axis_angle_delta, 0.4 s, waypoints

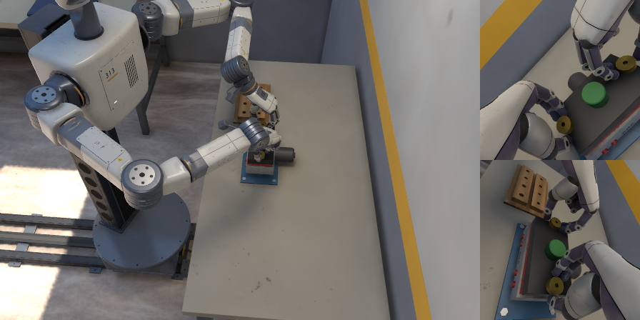R 545 96 106, 1 0 -100, 1 100 0, 27, tips 13 25 124, 23 67 125, 6 68 125, -10 42 58, -22 41 53. L 495 220 104, 0 0 -100, -99 -16 0, 26, tips 12 -25 124, 23 -66 124, 6 -67 125, -10 -43 56, -22 -42 51. Base. Camera 876 -722 1144, -28 57 -77, 89 45 0

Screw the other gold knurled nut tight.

right position: 0.0 0.0 -0.1; rotation: 0.01 0.01 1.00 36.3; gripper: 2.6; thumb: 0.0 0.1 0.0; middle: 0.0 0.0 0.0; ring: 0.0 -0.1 0.2; little: 0.0 -0.1 0.1
left position: 0.1 -0.2 -0.1; rotation: 0.00 0.00 1.00 36.3; gripper: 2.3; thumb: 0.7 -0.3 -0.1; index: 0.1 0.1 0.0; middle: 0.0 0.0 0.0; ring: 0.0 0.0 0.0; little: 0.0 0.0 0.0
base: 0.0 0.0 0.0
